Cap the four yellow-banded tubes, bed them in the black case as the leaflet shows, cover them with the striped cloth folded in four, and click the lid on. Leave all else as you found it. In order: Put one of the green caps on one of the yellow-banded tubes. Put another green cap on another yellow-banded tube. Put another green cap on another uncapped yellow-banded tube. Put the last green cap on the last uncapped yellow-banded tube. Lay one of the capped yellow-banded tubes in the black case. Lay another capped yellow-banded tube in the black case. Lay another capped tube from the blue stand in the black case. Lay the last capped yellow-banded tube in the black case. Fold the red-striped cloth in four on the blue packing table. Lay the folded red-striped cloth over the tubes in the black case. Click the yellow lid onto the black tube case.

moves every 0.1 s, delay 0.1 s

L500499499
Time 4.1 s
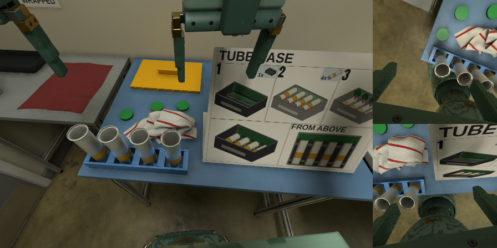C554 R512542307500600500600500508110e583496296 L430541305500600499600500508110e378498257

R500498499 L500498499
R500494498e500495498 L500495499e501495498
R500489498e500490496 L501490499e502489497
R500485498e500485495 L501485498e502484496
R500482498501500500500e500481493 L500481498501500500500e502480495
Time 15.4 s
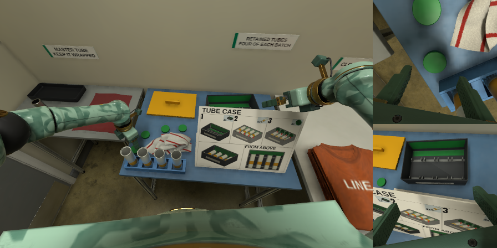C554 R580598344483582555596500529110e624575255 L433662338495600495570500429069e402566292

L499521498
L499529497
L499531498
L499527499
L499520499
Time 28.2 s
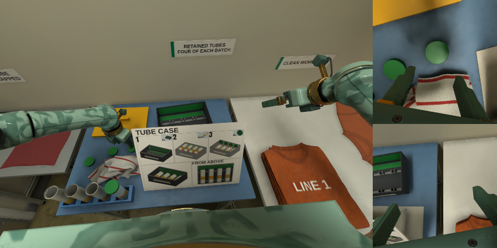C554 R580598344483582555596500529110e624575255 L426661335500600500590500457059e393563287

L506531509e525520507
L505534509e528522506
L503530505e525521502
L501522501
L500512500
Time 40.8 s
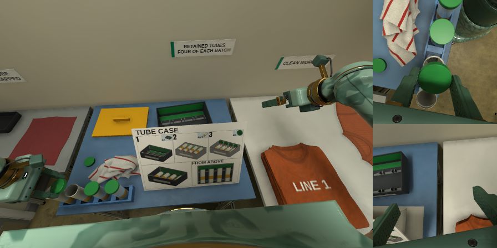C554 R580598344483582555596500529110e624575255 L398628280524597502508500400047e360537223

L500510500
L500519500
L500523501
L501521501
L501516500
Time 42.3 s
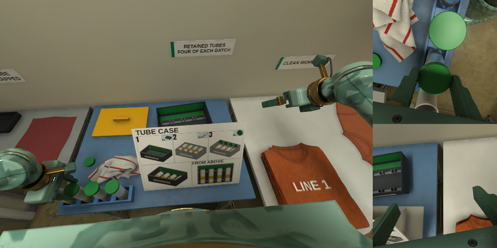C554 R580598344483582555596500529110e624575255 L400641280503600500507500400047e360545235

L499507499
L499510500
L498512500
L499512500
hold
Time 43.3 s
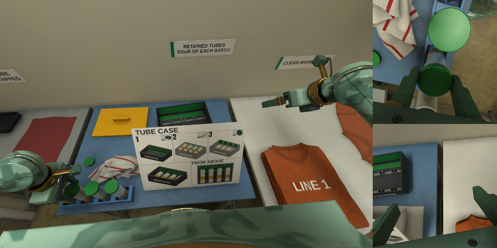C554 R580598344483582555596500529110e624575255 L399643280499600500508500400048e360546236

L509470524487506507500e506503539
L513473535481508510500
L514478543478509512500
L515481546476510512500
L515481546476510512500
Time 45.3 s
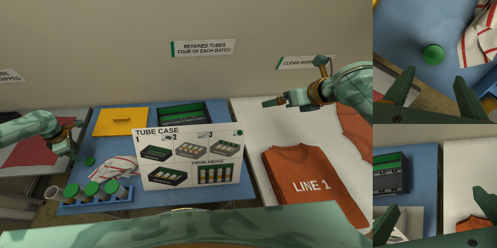C554 R580598344483582555596500529110e624575255 L378658320501600494550494414059e373563264

hold
hold
hold
L504510501500500500510
L509522503
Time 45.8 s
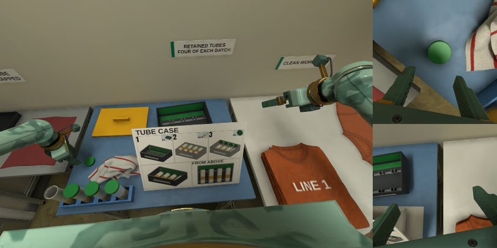C554 R580598344483582555596500529110e624575255 L376661319500600500556500417059e372563260

L512531504
L511533504e518518515
L507529502
L503521501
L501512500
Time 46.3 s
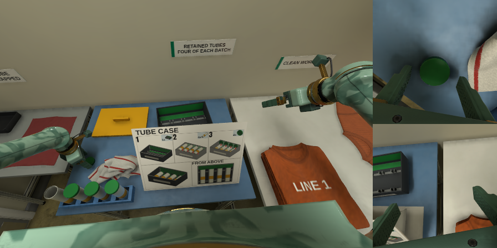C554 R580598344483582555596500529110e624575255 L380675321501600500556500417069e379572267

hold
hold
hold
hold
L499499499500500500460
L499499499500500500460
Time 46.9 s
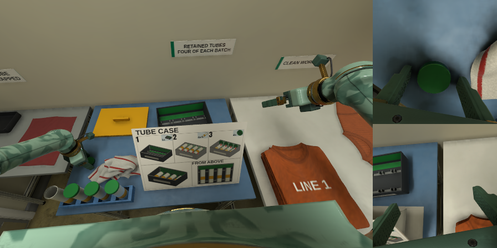C554 R580598344483582555596500529110e624575255 L381678321500600500556500417069e381574267

L500500500500500500460
L501500500500500500490
L501500500500500500490
L500500500500500500490
hold
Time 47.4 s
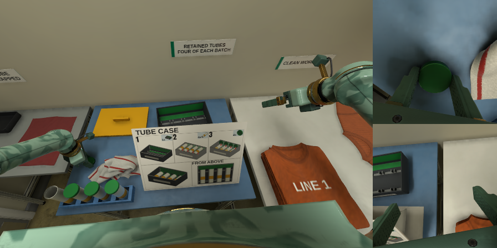C554 R580598344483582555596500529110e624575255 L381678321500600500556500417047e381574267

hold
L500497499
L500487499
L499474498
L499460493
L499450488501500498500
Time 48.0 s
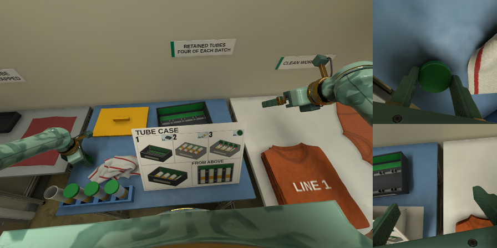C554 R580598344483582555596500529110e624575255 L381673320500600500556500417047e378571266

L500445484501500497500
L500444482501500497500
L500444481501500497500
L500445481501500497500
L500445481501500497500
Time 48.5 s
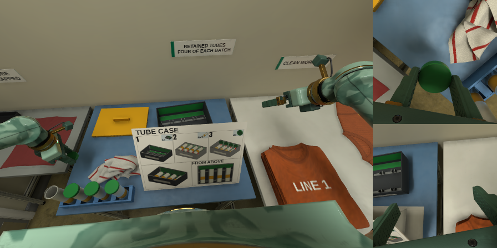C554 R580598344483582555596500529110e624575255 L381645313503600503557501418047e365553250

L500445481501501497500
L500446479501501497500
L500451475501500496500
L500471465502500495500
L500494456503500494500
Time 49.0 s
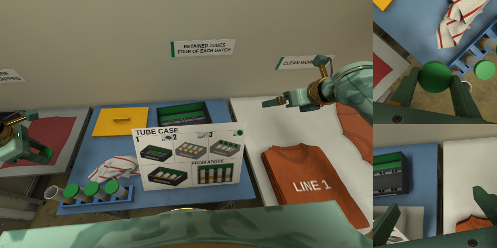C554 R580598344483582555596500529110e624575255 L381618302508599507557501418047e360539232

L500517454504500493500e503484458
L500530459504500493500
L500530469503500495500
L500522478502500497500
L500511488
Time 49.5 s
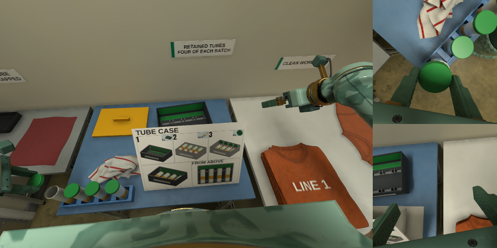C554 R580598344483582555596500529110e624576255 L381625281519597513557500418047e361533215

hold
hold
hold
L500510500
L501519500
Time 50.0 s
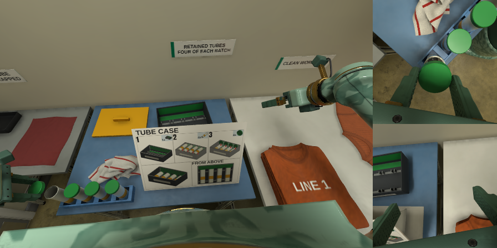C554 R580598344483582555596500529110e624576255 L381628278520597514557500418047e361532213

L501523500
L500520499
L500516499
L501511500
L502506502500500501500
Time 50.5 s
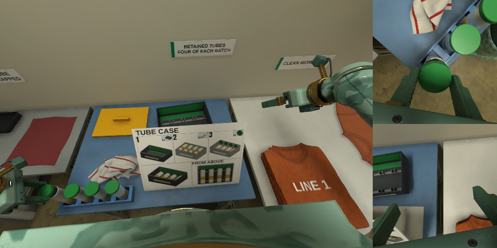C554 R580598344483582555596500529110e624575255 L381638278520597514557500418047e360535219

L505503503499500502500
L505501502496500505500
L503501501494500508500
L501502501493500510500
L500503501493500511500
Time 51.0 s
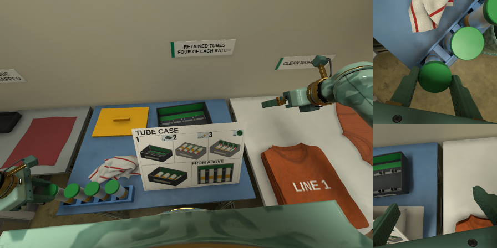C554 R580598344483582555596500529110e624575255 L383640279514599509557500418047e360538223

L499503501494500509500
L499504500496500507500
L499506499
L500508498499500501500
L500510498
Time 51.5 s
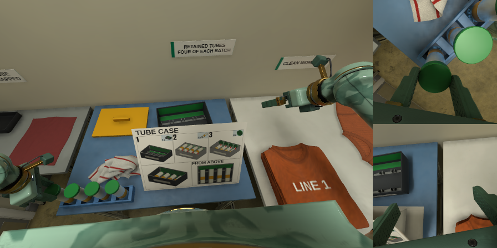C554 R580598344483582555596500529110e624575255 L382642279500600500557500418047e360541229

L499512499
L499512499
L499512499
hold
hold
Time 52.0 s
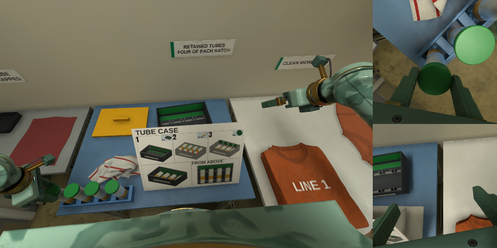C554 R580599344483582555596500529110e624576255 L382644279499600500557501418048e359542230

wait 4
L500507499
hold
Le501504502
hold
Le501503502
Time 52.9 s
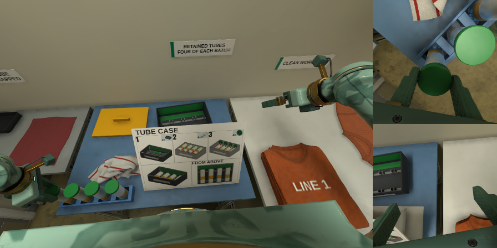C554 R580598344483582555596500529110e624575255 L382643279499600500557501418047e359541229

Le501503502
Le501503502
Le501503502
Le501503502
Le501503502
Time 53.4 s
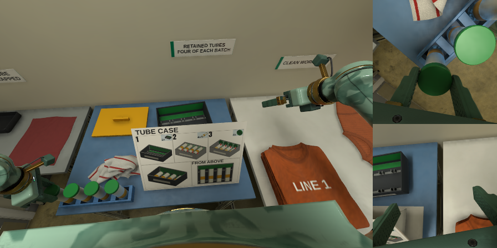C554 R580598344483582555596500529110e624575255 L382643279499600500557501418047e359541229

Le501503502
Le501503502
L499507498e501503501
Le501503501
Le500503502
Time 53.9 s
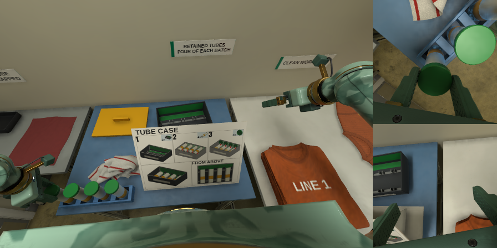C554 R580598344483582555596500529110e624575255 L382643279499600500557501418047e359541229

Le503524483
Le506535476
Le509545463
L492507493e514555451
L484506487e521563442
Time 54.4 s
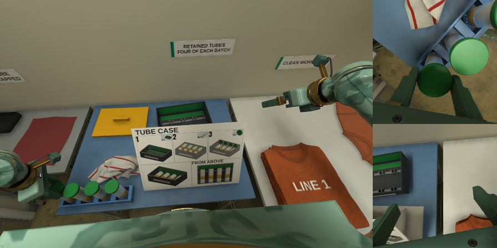C554 R580598344483582555596500529110e624575255 L386644282501600501552500415046e360546229

L476504483499493502500e527565438
Le532563444
L484500486499496503511e526543468
L499489498e509514492
L501479501502499499500e501496492
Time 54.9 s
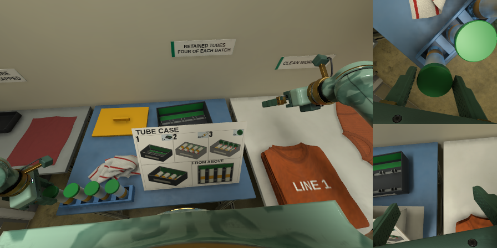C554 R580598344483582555596500529110e624575255 L382644279501600501557500418058e371571210

L499473498508497492500e507496475
L497475493514496485500
L495480491519495481500
L494486491521494479500
L494489492522493478500e542527468
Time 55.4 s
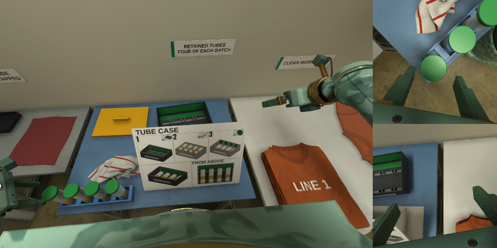C554 R580598344483582555596500529110e624575255 L381632277522595523563504422058e378573195

L495495492522493478500e542529479
L495506491522493478500
L494518491523493478500
L494528492523493479500
L494534491522493479500
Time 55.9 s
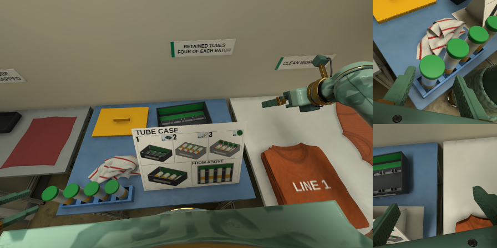C554 R580598344483582555596500529110e624575255 L378635272549563560574506433058e397587186

L493535491521494479500
L493531491518494481500
L494524493514495486500e496516532
L497515496509497492500e497511526
L499507498e499505513
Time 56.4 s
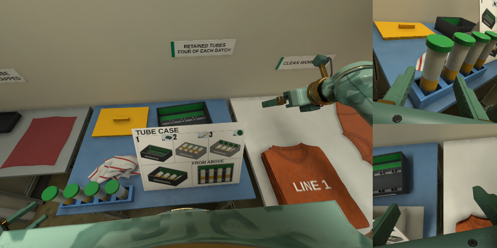C554 R580598344483582555596500529110e624575255 L375650268557523579581501442058e401598200

L500502499500500499500
hold
hold
L505502509499500500503
L512504518
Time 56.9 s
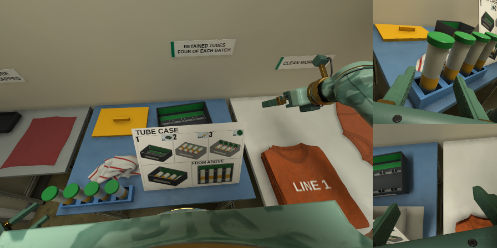C554 R580598344483582555596500529110e624575255 L375651268557521580581500442058e401600203

L516505524
L517506525
L515505522
L512504517
L507502509
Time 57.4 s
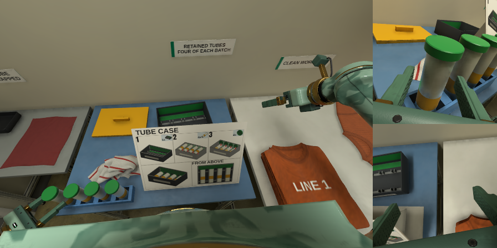C554 R580598344483582555596500529110e624575255 L383654280557521580581500442061e406604207

hold
L500500500
hold
L500500500500500500460
L500500500500500500460
L500500500500500500460
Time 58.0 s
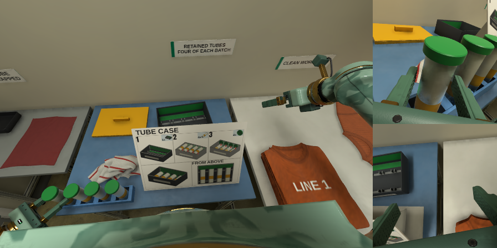C554 R580598344483582555596500529110e624575255 L384654282557521580581500442042e407604208

L500500500500500500490
L500500500500500500490
L500500500500500500490
L500498500
L500489499
L499478499
L498467500
L494460502
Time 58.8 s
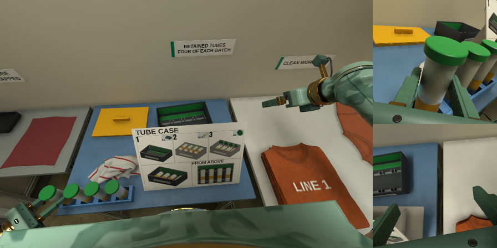C554 R580598344483582555596500529110e624575255 L384650282557521580582500442042e407604204

L482460507
L471463511
L466468514501500500500
L469472513
L487475505
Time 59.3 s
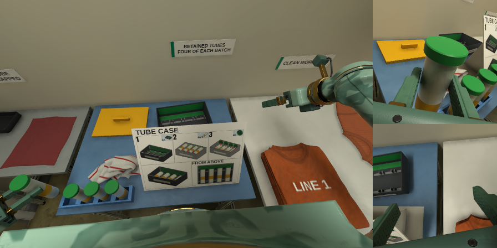C554 R580598344483582555596500529110e624575255 L374631286557521580581500442042e399598201

L508478496
L525477489
L533473486
L530477487
L521484491
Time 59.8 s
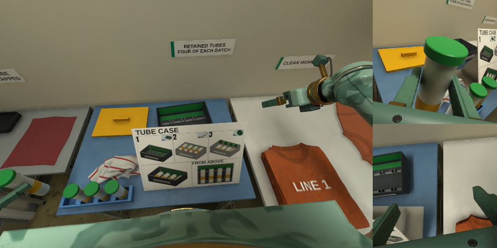C554 R580598344483582555596500529110e624575255 L378618284556522580582500443042e402595193

L511492495
hold
hold
hold
L500499500 B500501497
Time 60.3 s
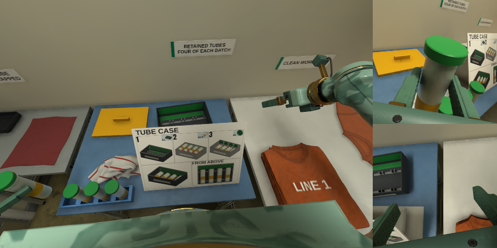C554 R580598344483582555596500529110e624575255 L384614281557521580582500442042e406594188

B501504488
B503508476
B504511463
B505515451
B507519441
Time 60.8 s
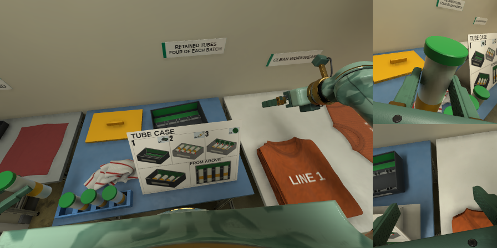C554 R580598344483582555596500529110e624575257 L384614281557521580582500442042e407594186

L500500500 B508521433
B509523427
B509524423
B510524421
B510524422
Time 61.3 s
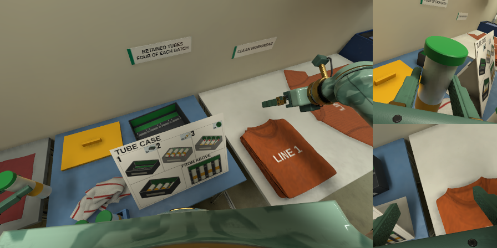C554 R580598344483582555596500529110e625575258 L384614282557521580582500442042e408594185

B509523426
B508521432
B507519439
B505516449
B504513460
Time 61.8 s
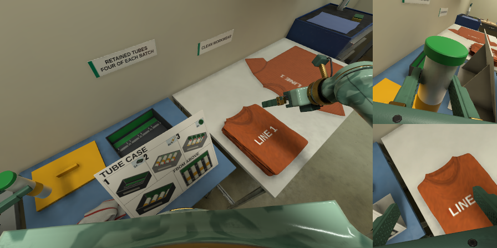C554 R580598344483582555596500529110e625575257 L384614282557521580582500442042e407594186

B503509473
B502505486
hold
hold
hold
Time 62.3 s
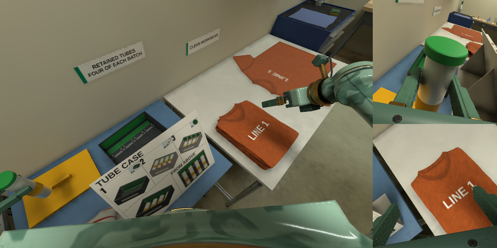C554 R580598344483582555596500529110e624575255 L384614282557521580582500442042e406594188

hold
hold
hold
hold
L506499508495496499500
L512499517489490498500
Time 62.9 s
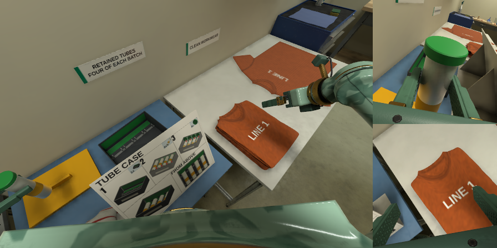C554 R580598344483582555596500529110e624575255 L384614282557521580582500442042e406594188

L520499526482485498500
L524498532478481498500
L526497536476479498500e493496500
L527497536476478497500e483499511
L528497535476478497500e477506527
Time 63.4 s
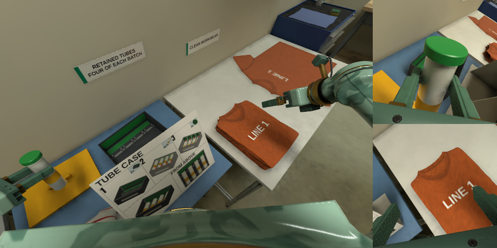C554 R580598344483582555596500529110e624575255 L394613295536546581593482469042e407594186

L529499535476478497500e474512545
L528502535476478497500e473514563
L528505533476478496500e475512577
L528507532476478496500e484510586
L528510531475478496500e498507590
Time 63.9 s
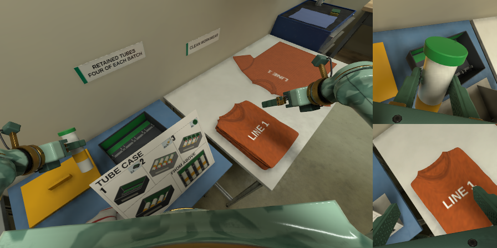C554 R580598344483582555596500529110e624575255 L410614313510577563595474516042e395599212

L529512530475479496500e513504588
L531513530475479497500e523499583
L533512531476480497500e521488578
L531510530478481497500e510474570
L524508523482484497500e503471554
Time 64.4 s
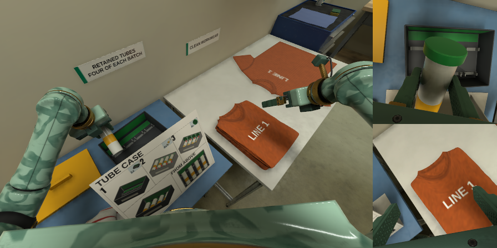C554 R580598344484582555596500528110e624575255 L425621329497597524579488560042e401600256

L517505515487488498500e502476537
L510502507494493498500e501487518
Le500496506
hold
hold
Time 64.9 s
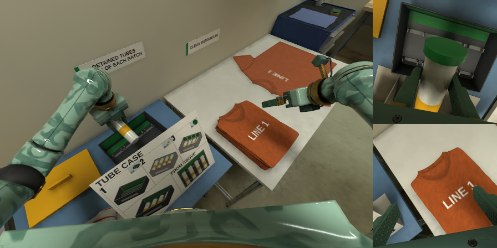C554 R580598344483582555596500529110e624575255 L433624337496600504566500575042e403590274

L495509497497500499500e496498498
L490519493494500499500e492497497
L483530490491500498500
L479538487488500497500
L478542486487500497500
